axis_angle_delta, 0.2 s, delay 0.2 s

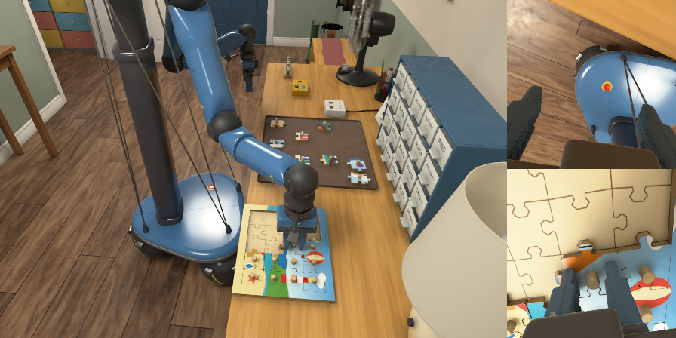R 309 -635 27, 0 0 -100, 99 -16 0, 28. L 290 250 52, 0 0 -100, 0 -100 0, 94. Base. Camera 131 -1174 750, 10 76 -64, 99 -13 0

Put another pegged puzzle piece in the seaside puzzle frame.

right position: 0.1 0.1 0.9
left position: 0.0 0.0 0.0
base: 0.0 0.0 0.0
